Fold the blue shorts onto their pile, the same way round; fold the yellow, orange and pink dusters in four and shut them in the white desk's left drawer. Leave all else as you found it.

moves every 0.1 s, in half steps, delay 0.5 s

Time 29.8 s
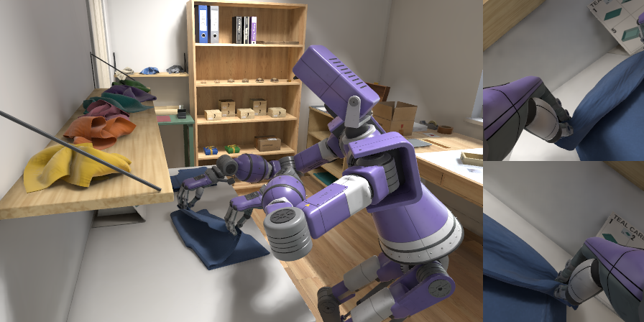C520 R449653539463591482417459462001t515536625i522551626m504553626r487548622e552633590 L496642482466594492591534522000t516463625i522448626m506450625r488453622e526605417

R509512505496500507500 L523538509497500505500e460442585
R509512505498500508500 L521534508498500503500e469452586
L514520504e485474558
Le495490525
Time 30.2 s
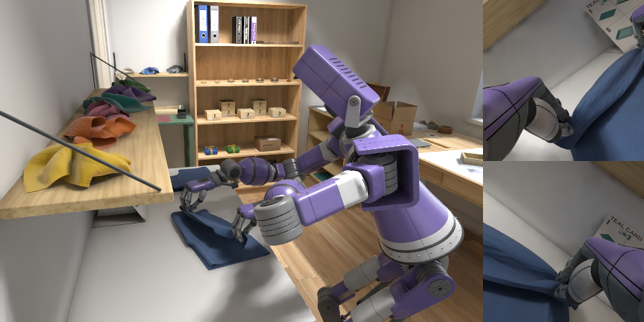C520 R451655540459589481419454462001t515536625i522551626m504553626r487548622e555635591 L500648485463593492590538522000t516463625i522448626m506450625r488453622e521600422

L501502498498498499500
hold
L500500500500500500500
R499500502
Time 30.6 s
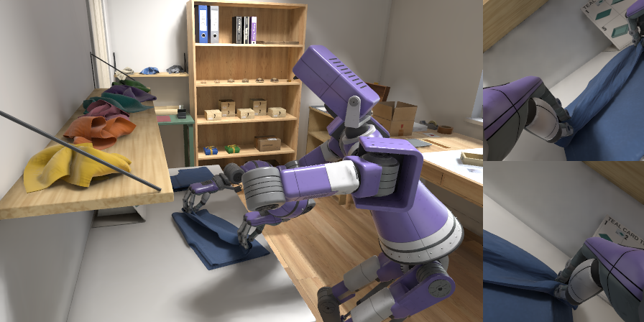C520 R453658541455587479422450463001t515536625i522551626m504553626r487548622e559638593 L504656487459591491588542521000t516463625i522448626m506450625r488453622e512587441

hold
hold
R499504502 L502506501
R500508500498500499500 L503512502
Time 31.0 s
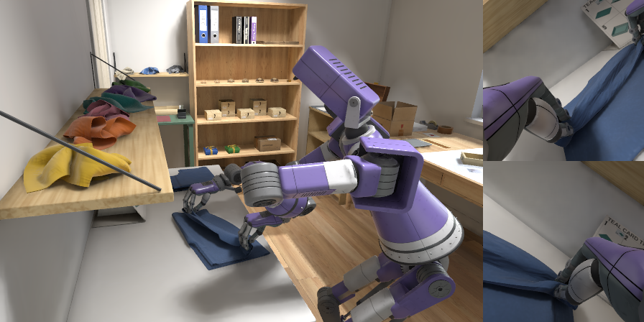C520 R453658541455587479422450463001t515536625i522551626m504553626r487548622e559639593 L504656486459591490588542522000t516463625i522448626m506450625r488453622e512587442

R502512501 L502518504
R502510501 L502518504
hold
R500502500
hold
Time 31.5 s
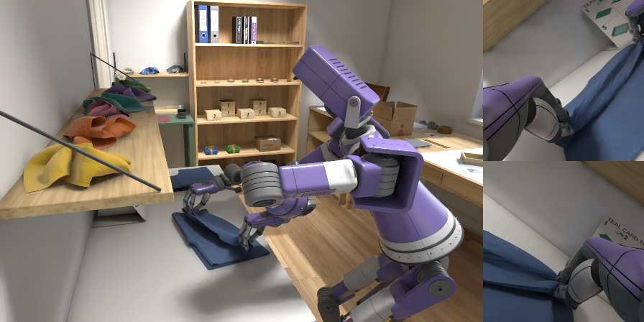C520 R453658541454587479422450463001t515536625i522551626m504553626r487548622e559639593 L504656486459591490588542522000t516463625i522448626m506450625r488453622e512587442

hold
Rt504533484i497482491m501490494r500502500 L500502500500502500500t503468485i497520491m499506496r500497500
Rt502513494i499500499m500504498r500508500 Lt500489495i499503498m498493499r499489501
Rt500489499i500521501m500522500r499524501 Lt499513499i499482500m498480500r499474501
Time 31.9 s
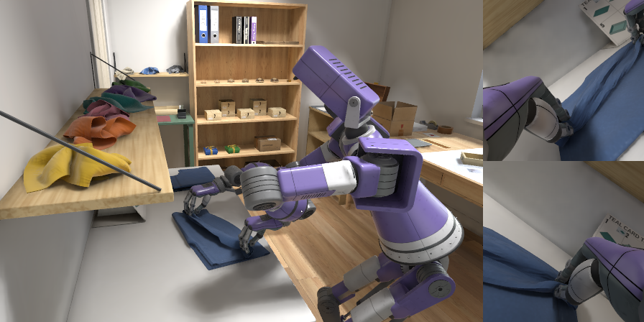C520 R453660541455587478422450463001t515536625i522551626m504553626r487548622e560639593 L504660487459591490588542522000t516463625i522448626m506450625r488453622e512590443

Rt500478500i500526499m500524499r499525500 Lt499523500i499477500m499475501r499472500
Rt500473501i499526498m500521499r501518500 Lt499527500i499477498m500480500r501479499
Rt500484500i499513498m500509499r501510499 Lt499516501i500486499m500488500r501491499
Rt500495500i499504500m500502500r501506499 Lt500505500i500495499m500496500r501497499
hold
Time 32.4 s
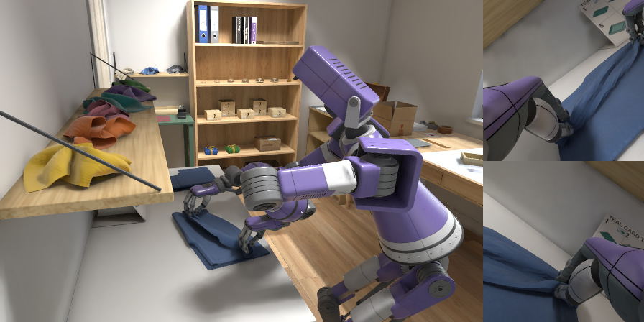C520 R453660541455587478422450463001t515537624i522552626m504555626r487550622e560639593 L504660487459591491588542521000t516462624i522447627m505448625r487450622e512590443

Rt500501501
Ri500499500 Lt500499500
Rt500501500
hold
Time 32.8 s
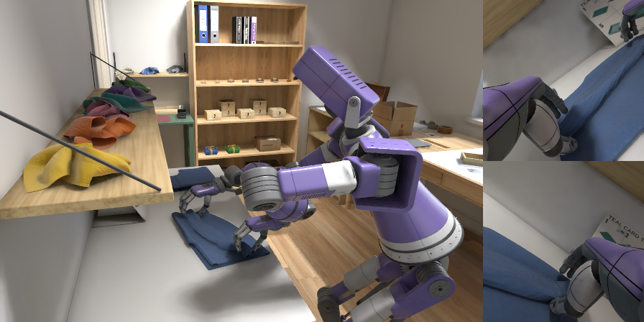C520 R453660541455587478422450463049t515515624i521579625m504579625r487575622e560639593 L504660487459591490588542521047t515485624i521423625m504423625r487422622e512590443

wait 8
R497500498506498490500 L497500501502500489500
R494500494513494477500 L492500502505498480500
R493498492517492471500t500499500 L489500503506498473500e508468466
R495498493517492471500 L489500503506500473500e510468467
R496498495517492471500 L491500504506500473500e511472465
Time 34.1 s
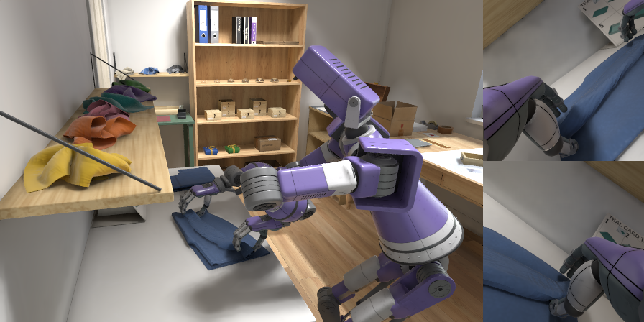C520 R453660541455587478421450463048t515516624i521578625m504578625r487579621e560639593 L504660487459591490588542521048t515485624i521422625m504422626r488422621e512590443

R496500495515492470500 L492500502508500474500e514480464
R495500493514492471500 L492500502508500474500
R499502495515494474500 L493502505507500476500
R510498503511496481500 L505500512503502483500
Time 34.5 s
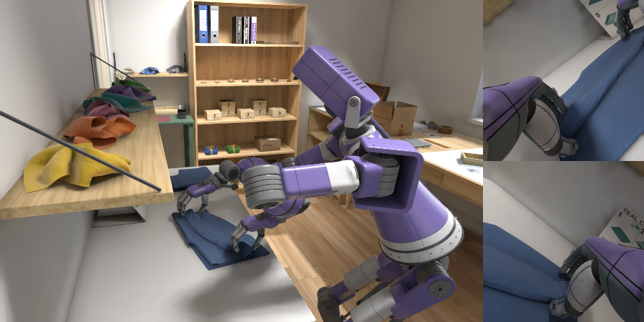C520 R453660540470594485417466456048t515516624i521578625m504578625r487579621e554634592 L503660488472596493593529523048t515485624i521422625m504422626r488422621e513586438

R524500514506498490500 L519500518502506489500
R534500522503500495500 L528500523501508494500
R536500521 L528500523502508497500e492496521
R535500520502500497500 L526500522502508497500e492496521
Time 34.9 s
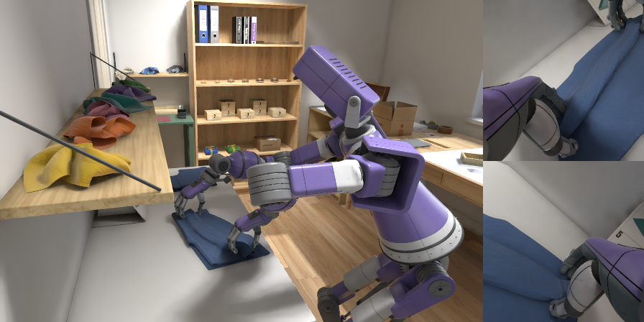C520 R453660539490599494415488449048t515515624i521578625m504578625r487579621e545626588 L502660488490599497597510524048t515485624i521422625m504422626r488422621e515582431

R534502522502500497500 L526500522500508496500
R535502520502500497500 L528502523500508496500
R535502520502500497500 L526502522500506496500
R535502520503500495500 L526500522500506496500
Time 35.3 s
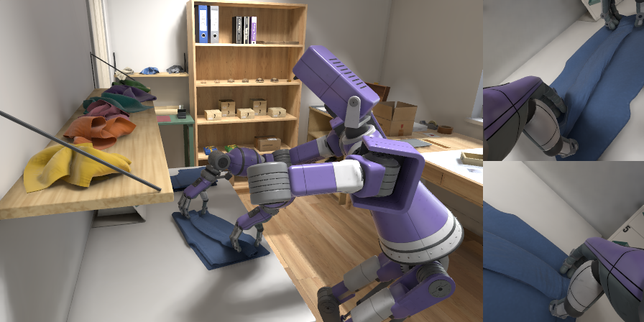C520 R458660542497600498415497448048t515515624i521578625m504578625r487579621e544624589 L506661492497600499598503520048t515485624i521422625m504422626r488422621e516581431

R534500522 L526500522500508496500
R534502522502500497500 L529500521502508497500
R533502519502500497500 L526500519502506497500
R521500512502500497500 L515500513501504498500
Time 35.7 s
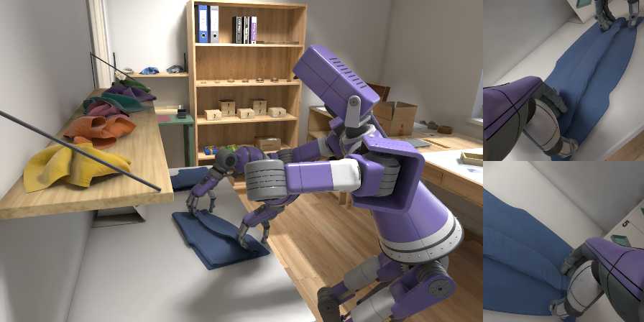C520 R466661547500600500415500448048t515515624i521578625m504579625r487579621e550626596 L513661497500600500599500514048t515485624i521422625m504422626r488422621e514582437

hold
L500500500
hold
R500498500 L502498501
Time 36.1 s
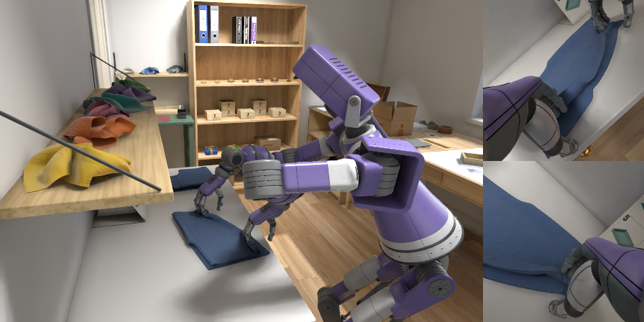C520 R472661550502600501415502448048t515515624i521578625m504579625r487579621e553626600 L518661501503600500599497510048t515485624i521422625m504422626r488422621e513583440

R502488501499504502500 L502484501500504500500
R502476501499508502500 L503470502499510502500e502472497
R503468502499510502500 L503460502500512504500e503464495
R503466502498510503500 L503460502500512504500e504464493
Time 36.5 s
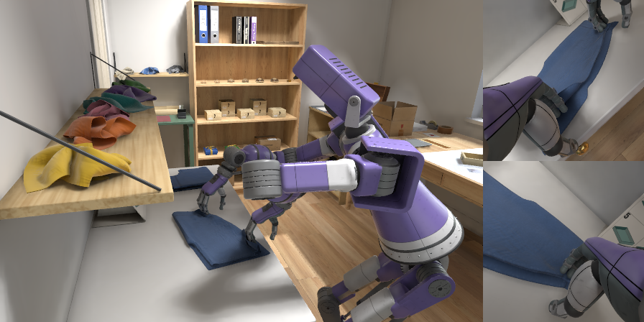C520 R474661551503600502415503448048t515515624i521578625m504579625r487579621e555626602 L519661502503600500600497508048t515485624i521422625m504422626r488422621e512583442

R505468503496512502500 L503464502499510502500
R503470502498510503500 L501474503500508500500
R502482501499506502500
R500492500500502500500
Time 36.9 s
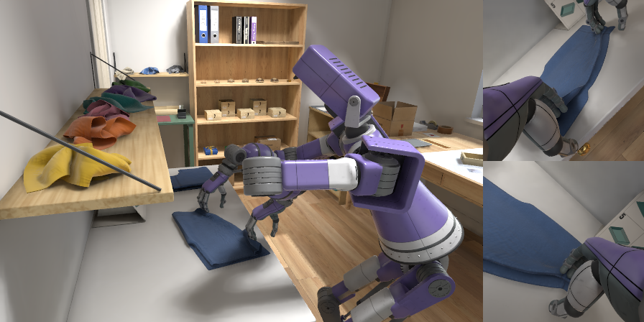C520 R474658552502600501413502451048t515515624i521578625m504579625r487579621e555625602 L520657502502600500600498504048t515485624i521422625m504422626r488422621e512581441

hold
L500500500
R497502498 L497498498500502500500
R476502498500502500500 L483492490500512500500
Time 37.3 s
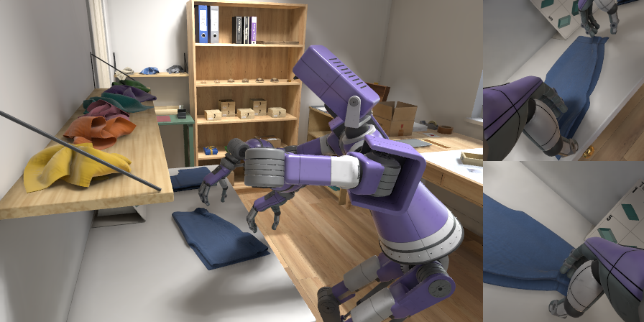C520 R475651552500600500410500457048t515515624i521578625m504579625r487579621e556624604 L520650503501600500600499498048t515485624i521422625m504422626r488422621e513575440

R456502496500504500500 L467484481500522500500
R443502495500506500500e463486472 L459478474499530502500
R443504495 L460476472501532503500
R442504496500504500500 L461476475502530501500
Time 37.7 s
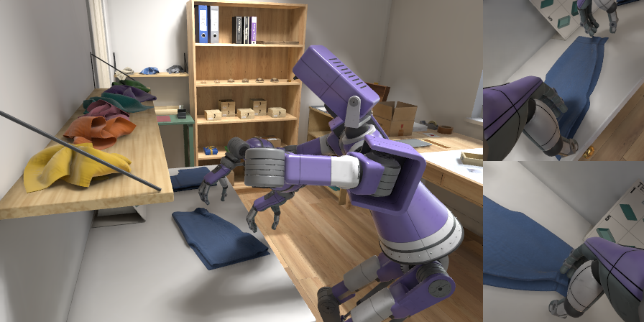C520 R475651552500600500409500458048t515515624i521578625m504579625r487579621e555624604 L520650503501600500600499497048t515485624i521422625m504422626r488422621e514575439

R446506494500506500500 L458476473500530500500e547478430
R463520497503506499500 L452476475500534500500e548482437
R484538500503506495500 L448476474500536500500
R496546502503504495500 L446476473500536500500e544506444
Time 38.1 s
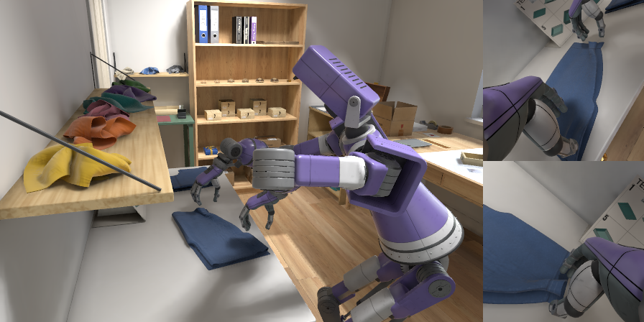C520 R465652551500600500408500461048t515515624i521578625m504579625r487579621e549622598 L513646498500600499598500479048t515485624i521422625m504422626r488422621e520570425

R501546503503504495500 L446478473500536500500e538510455
R511528504502504497500 L454484480502530501500
R526512511501506498500 L461492487501524503500e512506486
R535500516 L468496491499522502500e506512490
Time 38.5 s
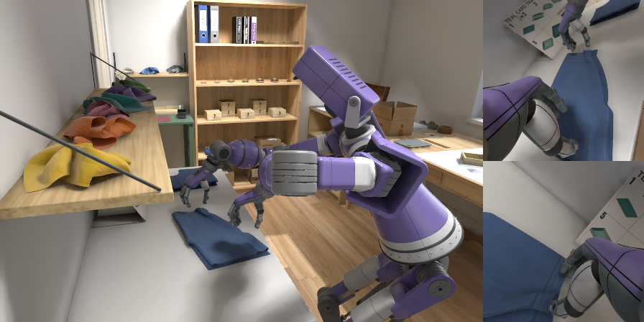C520 R457655551502600501407502464048t515515624i521578625m504579625r487579621e544621592 L503642493500600499590499457048t515485624i521422625m504422626r488422621e529567411

R537500517500504500500 L470498492500520500500e503512495
R535500516500504500500 L468498491500520500500e501504498
R537500517500504500500 L468500491500520500500e497504501
R535498516500504500500 L468496491500520500500e496502502
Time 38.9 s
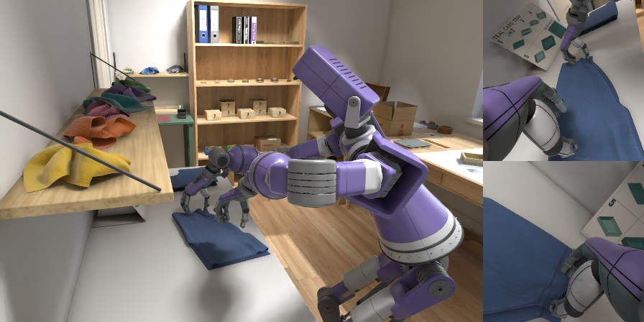C520 R459662552505600502406506467048t515515624i521578625m504579625r487579621e545623592 L493638489500600500579500438048t515485624i521422625m504422626r488422621e535569405

R538502515499504497500 L468500491500520500500e494500506
R538504515499504497500 L468500491500522500500
R535496516500504500500 L470496492499522502500
R535500516500504500500 L468498491500522500500
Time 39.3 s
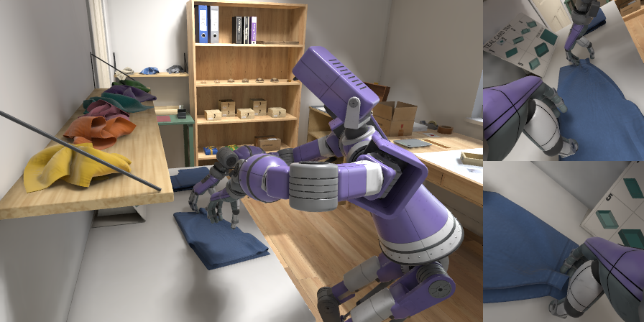C520 R466662555505600502405505470048t515515624i521578625m504579625r487579621e550625597 L488638488500600500570500429048t515485624i521422625m504422626r488422621e535570404

R531500514500504500500 L470498492500518500500
R520502509 L480500495500512500500
R510500503
hold
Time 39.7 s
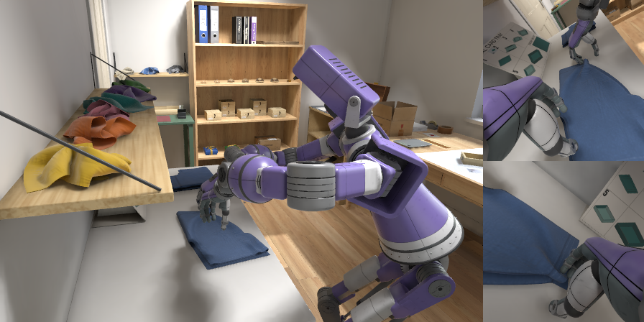C520 R473662558505600501404505472048t515515624i521579625m504579625r487579621e556626602 L481637486500600500559500419048t515485624i521422625m504422626r488422621e534570405

hold
R500482504499506502500t500497500i500503500m500503500r500503500
R499464506499510506500t500495500i500506500m500505500r500505500
R498450508498512508500
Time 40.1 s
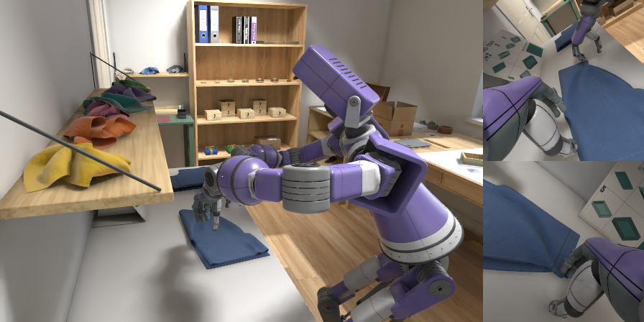C520 R479662560505600501403505474048t515515624i521579625m504579625r487579621e561627606 L476637485500600500550500413048t515485624i521422625m504422626r488422621e532572407

R501454503499514506500i500502500
R511464485498520503500
R522478466500526500500
R528486456500530500500
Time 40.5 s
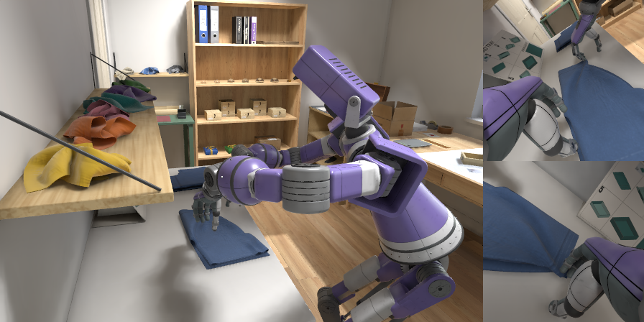C520 R479658561503600501403503478053t515513624i521581625m504581625r487581621e561626607 L476637485500600500550500413048t515485624i521422625m504422626r488422621e532572407

R528484452500532500500
R529486454500532500500
R528484456501532498500
R529486454501532498500e468506459
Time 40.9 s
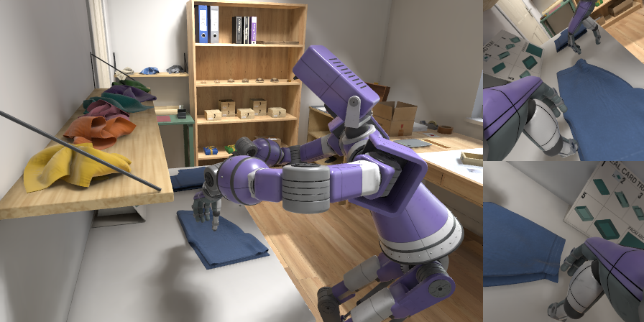C520 R480651559500600499401500488058t515510624i521583625m504583625r487584621e561625607 L476637485500600500550500413048t515485624i521422625m504422626r488422621e532572407

R527484453501530498500
R529484454500530500500
R528484452500530500500e463496453
R527484449500530500500e443432488
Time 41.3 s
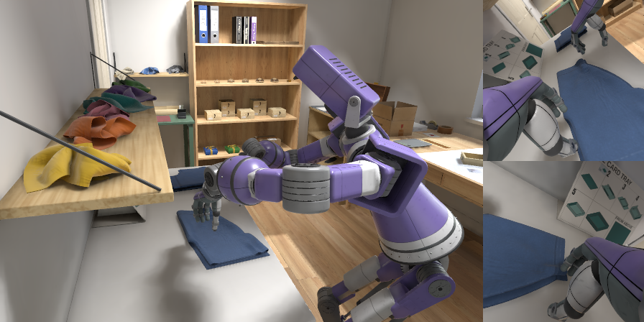C520 R486648550500600499401500511058t515510624i521583625m504583625r487584621e557628601 L476637485500600500550500413048t515485624i521422625m504422626r488422621e532572407

R528484452501530498500e427376506
R528486460501534498500e428354500
R525490464499530497500e444378481
R516490477500520500500e465420480
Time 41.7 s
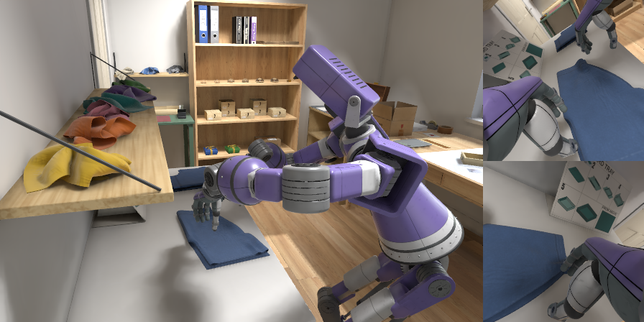C520 R492644539500600499406500535058t515510624i521583625m504583625r487584621e548629590 L476637485500600500550500413048t515485624i521422625m504422626r488422621e532572407

R507496492e488472489
R502500501499502497500e498494499
R500500500
hold
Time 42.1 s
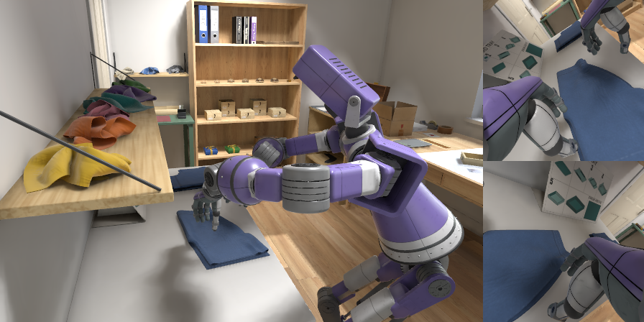C520 R497642531500600500415500553058t515510624i521583625m504583625r487584621e538611590 L476637485500600500550500413048t515485624i521422625m504422626r488422621e532572407

R499502497500500500500 L499502502500502500500t500503500i500497500m500497500r500497500
R499510490500506500500 L492512514500510500500t500505500i500495500m500495500r500495500
R495518481500512500500e488500472 L483524529500518500500r500495500
R492522474500516500500e484492468 L478530538500524500500
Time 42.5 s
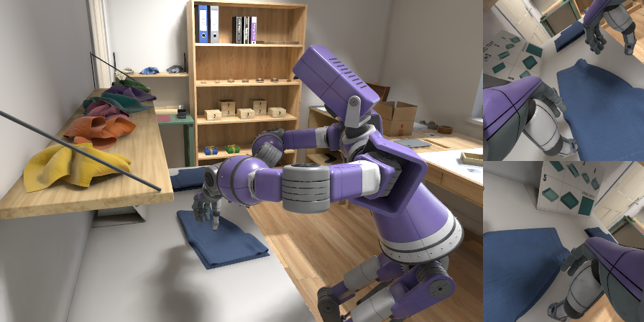C520 R499641529501600500418500558058t515510624i521583625m504583625r487584621e533600588 L476637485500600500550500413048t515485624i521422625m504422626r488422621e532572407

R492520474499516502500e485492466 L476530537500524500500
R494522474499516502500e487500462 L478530538500524500500
R494520474500514500500e487498462 L478528538499524502500
R493522473500516500500e487492462 L478530538499526502500
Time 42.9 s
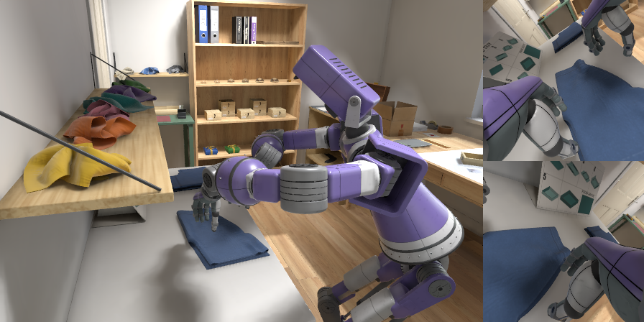C520 R498642527501600500420501560058t515510624i521583625m504583625r487584621e533601587 L475639487500600500546500411055t515488624i521418625m504418626r488418621e531573408

R493522473500516500500e487486462 L476530537500526500500
R494522474500516500500e488484461 L478530538500524500500
R495522476500514500500e491486464 L480530535500522500500
R497526485e493486475 L487532523502514501500
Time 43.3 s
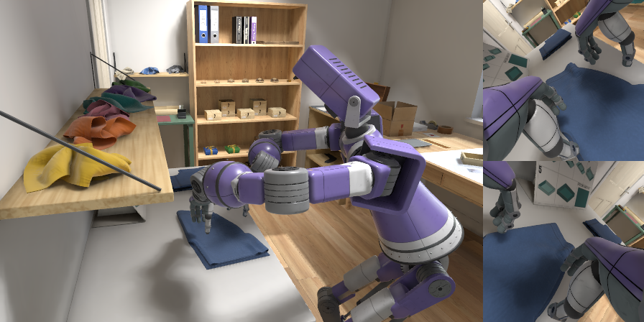C520 R497647522500600500427500569058t515510624i521583625m504583625r487584621e530600580 L471645494500600500530500405058t515489624i521417625m504417626r488416621e524578416

R500534493e495484488 L495536509
R498538499e496486491 L500540500
R500536500e498492492 L500536500
R500522500e499494495 L500524500
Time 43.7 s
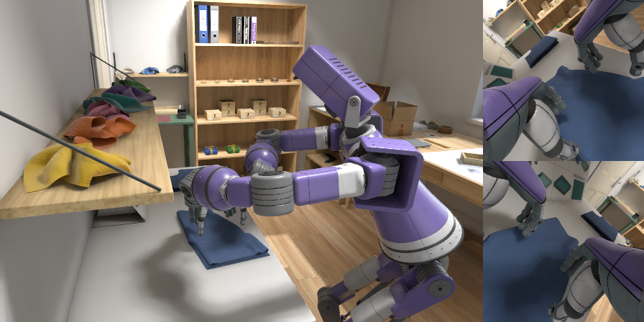C520 R495652516500600500436500577058t515510624i521583625m504583625r487584621e527597570 L466652503500600499511499401058t515489624i521417625m504417626r488416621e516586429

hold
R500500500
hold
hold
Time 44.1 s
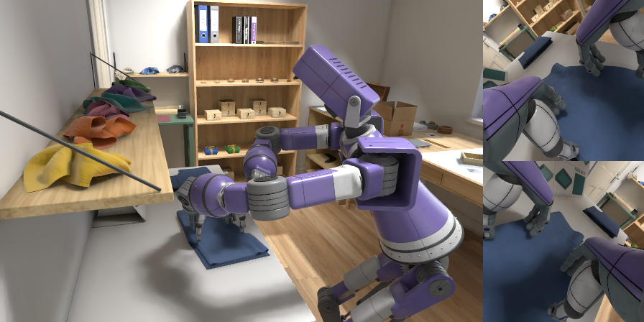C520 R495658515500600500437500578058t515510624i521583625m504583625r487584621e526595567 L465658504500600500508500400058t515489624i521417625m504417626r488416621e516590431

R500504500500502500500 L500502500
R500508500 L500506500
R500510500 L500510500
R500510500 L500510500
R500510500 L500510500
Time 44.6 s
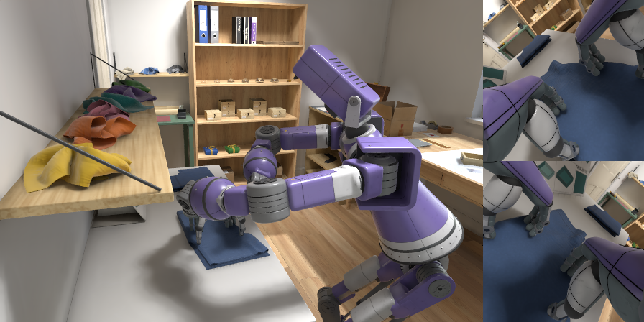C520 R495660515500600500437500578058t515510624i521583625m504583625r487584621e526594567 L465660504500600500509500400058t515489624i521417625m504417626r488416621e516592431

R500510500 L500508500
R500510500 L500508500
R500510500 L500508500
R500508500 L500508500
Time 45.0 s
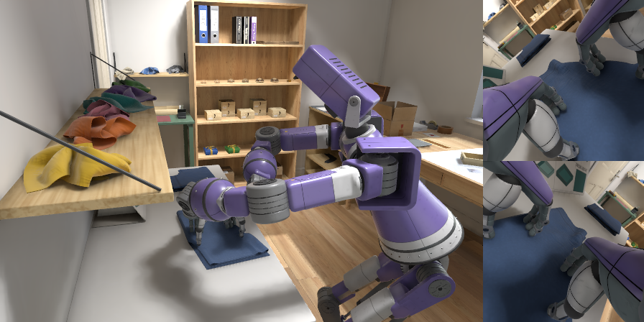C520 R495662515500600500438500578058t515510624i521583625m504583625r487584621e526595567 L465662504500600500509500400058t515489624i521417625m504417626r488416621e516592432

R500500500 L500500500
Lm500499500
hold
hold
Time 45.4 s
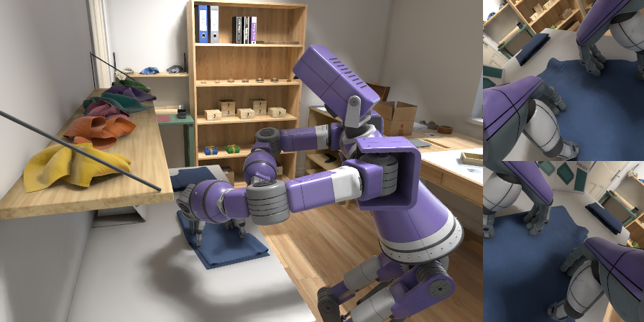C520 R495663515500600500438500578058t515510624i521583625m504583625r487584621e526596566 L465663504500600500509500400058t515489624i521417625m504417626r488416621e516593432

hold
hold
Rm501500500
R500504500 L500504500
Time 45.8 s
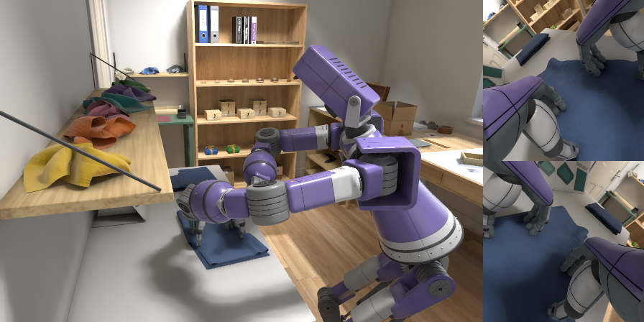C520 R495663515500600500438500578058t515510624i521583625m504583625r487584621e526596566 L465663504500600500509500400058t515490624i521417625m504417625r488416621e516593432

L500506500
R500506500 L500506500
Rm500500501 L500506500
R500506500 L500508500m500499500
hold
R500508500 Li500499501m501498500
Rt500500501i501500501
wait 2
Ri500501500 L500508500498500499500m500499501
Rm500499500r500497500
Rt500506499i500498499m500498499r500495500 Li500498499
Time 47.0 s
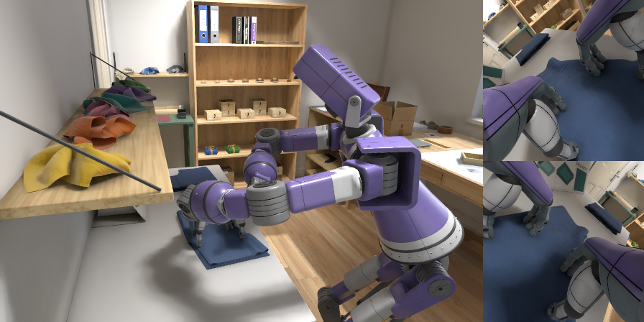C520 R495663515500600500438500578058t515510625i521583626m504583625r487584621e526597566 L465663504500600501509501400058t515490624i521417626m505416625r488416621e516594432

Rt501514498i500493499m500495499 Lt500496500i500502499m499503500r500504500
Rt502527495i499486498m500492499r500496500 Lt500495500i500504499m499505500r500505500
Rt503535491i499479497m500487499r500495500 Li500505500r500505500
Rt502531490i499479496m500486498r500493500 Lt500495500i500505500m500505500r500505500
Rt502520493i500483496m500486498r500490500 L499510497i500505500m500505500r500505500
Rt501512496i500486496m500488498r500489500 Lt500495500i500505500m500505500r500505500
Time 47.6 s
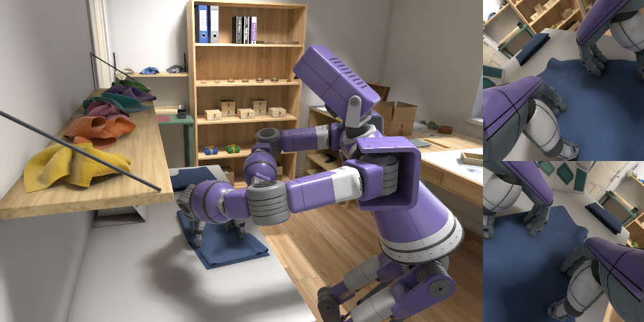C520 R495663515500600500438500578056t515512625i521582626m504582625r487581621e526597566 L465663504500600500509500400058t515490624i521417626m505417625r488416621e516594432

R501506498i500486497m500490499r500491500 L499508497m500505500r500505500
Rt500511495i499485496m500490498r500493500 Lt500495500i500504500m500505500r500505500
R503508499t500513494i499484495m500490498r500495500 L498508496t501495500i500504500m500505500r500505500
Rt501515493i499484494m500490497r500495500 Lt501495500i500504500m500505500r500505500
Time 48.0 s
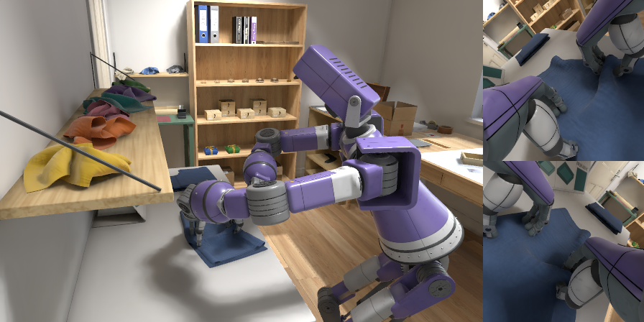C520 R495664515500600500438500578005t517546617i521564623m504568623r487572621e526597566 L465664505500600500508500400049t515486624i521422625m504422625r488423621e516594432

Ri500483494m500490497 Lt501495500i499504500m500505500r500505500
Rt501516493m501489497r500496500 Lt500495500i499505500m500505500r500505500
R503508499i500482494 Lt500495500m500505500r500505500
Lt500494500i500505500m500505500r500505500
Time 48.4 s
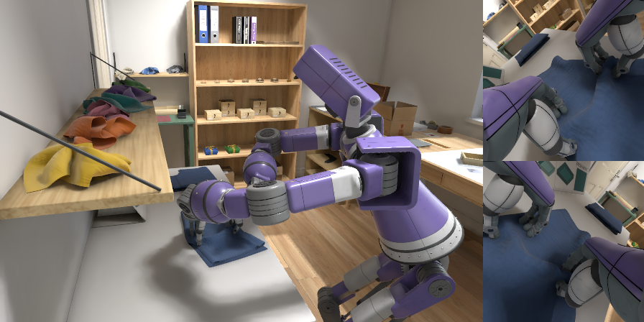C520 R495664515499600500438500578003t518545618i521563624m504564624r487564622e526597566 L465663505500600500508500400044t514484624i521425625m504425625r488429621e516594432

Rt500518491i499481493m500489496r500497499 Lt500494500i500505500m500505500r500505500
Rt500518491m500488496 Lt500494500i500505500m500505500r500505500
Lt500493500i500506500m500505500r500505500
R503508499t500519491i498481493 Lt500493500i500506500m500505500r500505500
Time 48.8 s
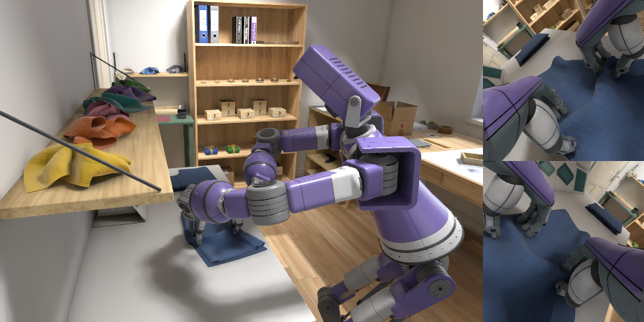C520 R495664515499600500438499578002t519545619i521562625m504562624r487560622e526597566 L465663505500600500508500400035t515480625i521429625m504431625r488435622e515594432

Rr500497500 Lt500493500i499507500m500506500r500505500
Lt500493499i499508499m500506499r500505500
Rt500520490i499480492m500488495 Lt500492499i499509499m500506499r500505500
Lt500492499i500509499m500506499r500505500
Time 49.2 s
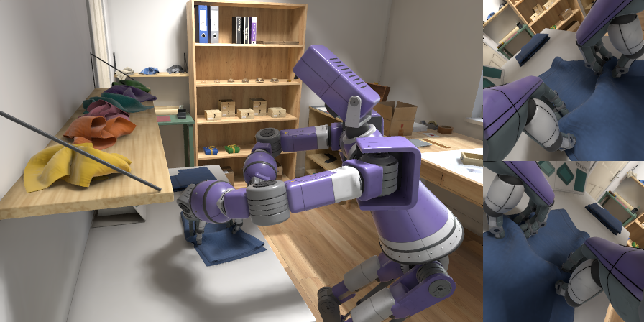C520 R495664515499600500438499578002t519545619i522562625m504561625r487558622e526597566 L465663505500600500508500400027t515475625i522433626m504435626r488441622e515594432

R502508501 Li500503499m500505500r500506500
L499508495t500497499m500505500
Lt500498499m500506500
Lm500506499
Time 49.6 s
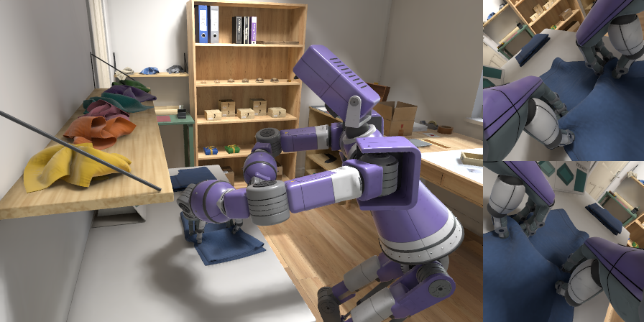C520 R495663515499600500437499578002t519545620i521562625m504561625r487557622e526597566 L465663505500600500508500400017t515471625i521437626m504440626r488446622e515594432

R503508499 Lt501489497i499506498m500503498r500497499
L496510495t502475491i499513495m500506496
Lt504464484i499519492m500509494
L498508496t504466484i499519492m500510495
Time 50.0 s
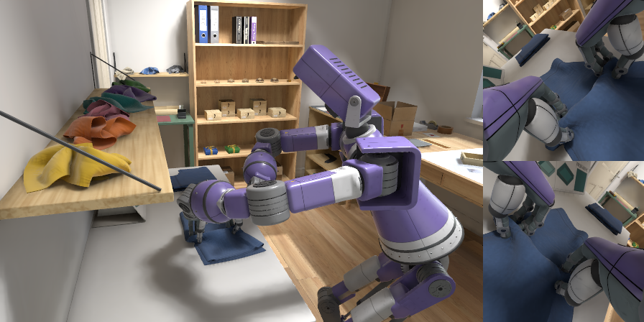C520 R495663515499600500437500578002t519544620i523562625m504561625r487557622e526597566 L465663505500600500508500400012t515468625i522439626m504444626r487451623e516594432

hold
hold
Li497519492
L499510495m502511495r500501500
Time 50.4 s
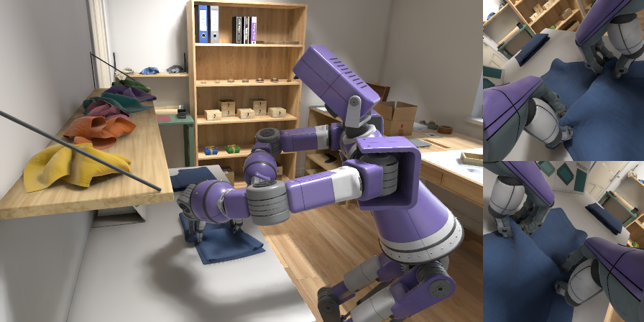C520 R495663515499600500438500578002t519544620i523562625m504561625r487556622e526597566 L465663505500600500508500400006t516464624i521441625m504445625r487449622e516594432

Lt503468484
Li498520492m501512495
L498508496
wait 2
Li501521491r500501500
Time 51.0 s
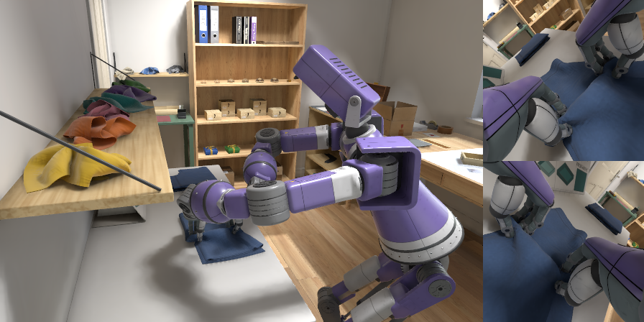C520 R495663515499600500438500578002t519544620i523562625m504561625r487556622e526597566 L465663505500600500508500400004t516462623i521441625m504444625r487448622e516594432

hold
hold
L498510496
hold
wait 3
